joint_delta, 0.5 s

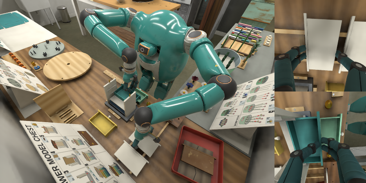R joints 115 28 -90 100 -77 74 94, 366 63 100, -1 -1 -100, -100 1 1, 1, tips 0 -9 145, 12 9 147, -12 9 146. L joints 87 64 -81 84 -86 78 39, 528 290 28, -3 1 -100, 100 1 -3, 74, tips 0 47 146, 12 -44 147, -12 -44 146. Torso joints 468. Base. Camera 728 418 668, -50 -42 -76, -66 75 1

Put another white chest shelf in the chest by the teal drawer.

R487491500417505516426499t500515492i500488495m500490496 L500500500500500500500485t500488499i500510499m500510499
